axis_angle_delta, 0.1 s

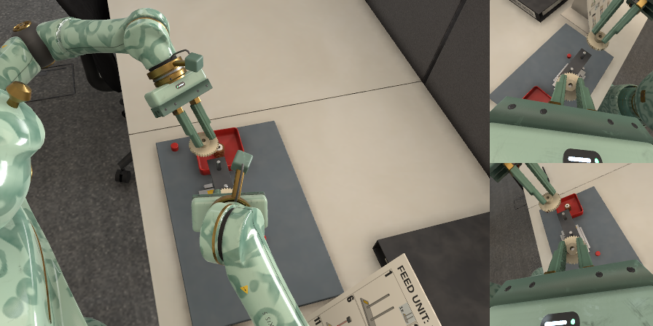R 489 -33 201, 36 61 -70, 86 -51 0, 20. L 524 101 201, 8 -70 -70, -99 -11 -1, 19. Camera 264 -371 866, 35 46 -81, 82 -57 3

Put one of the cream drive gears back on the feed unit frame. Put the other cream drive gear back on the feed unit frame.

right position: 0.8 1.3 -0.1; rotation: 0.05 -1.00 0.00 0.1; gripper: 0.0
left position: 0.2 -1.6 0.1; gripper: 0.0
